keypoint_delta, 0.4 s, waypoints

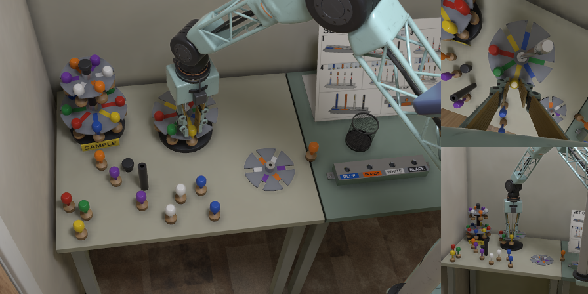R -20 1388 1026, 0 100 0, 92 1 39, 28. Camera 2296, 4 82 57, 100 -5 0

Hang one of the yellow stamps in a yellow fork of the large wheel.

R495504499488500498515500501
